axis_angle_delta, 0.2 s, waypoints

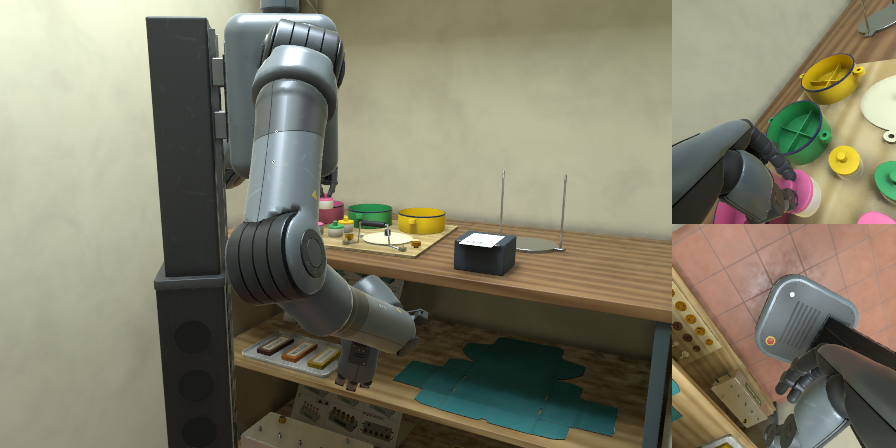R 190 -6 752, 14 92 -36, -29 -31 -91, 35, tips 17 21 124, 26 72 125, 6 73 124, -15 73 121. L 213 717 962, 0 -1 -100, -91 -41 0, 0, tips 15 -34 123, 24 -57 125, 6 -44 70, -13 -40 62. Base. Camera -8 -1023 1244, 14 97 -21, 99 -15 -1

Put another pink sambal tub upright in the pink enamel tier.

right position: 0.0 0.0 0.0; rotation: -0.87 0.49 -0.06 0.1; gripper: 3.5; thumb: 0.0 0.0 0.0; index: 0.0 0.0 0.0; middle: 0.0 0.0 0.0; ring: 0.0 0.0 0.0
left position: 0.1 4.5 0.6; rotation: -0.01 0.00 1.00 6.6; thumb: 0.3 -1.1 -0.3; index: -0.1 1.0 -0.4; middle: 0.0 0.0 -0.2; ring: 0.0 0.0 -0.2
base: 0.0 0.0 0.0
